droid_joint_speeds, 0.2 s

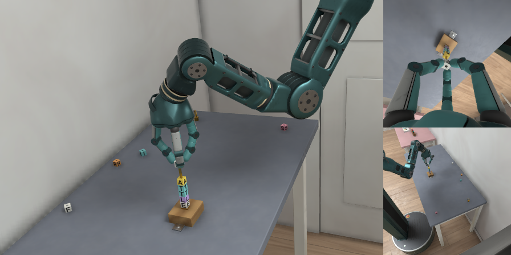R joints -64 26 103 -27 -97 -146, 327 386 162, 0 0 -100, -95 -33 0, 16, tips 0 -16 152, 13 8 152, -14 8 152. Torso joints 717. Camera -310 957 644, 64 -63 -43, -73 -67 -12

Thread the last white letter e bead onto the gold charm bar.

[0.00, -0.09, -0.13, 0.01, 0.20, 0.10, 1.00, 0.000, 0.000, 0.000, 0.000, 0.000, 0.000, 0.000, 0.000, 0.000, 0.000]
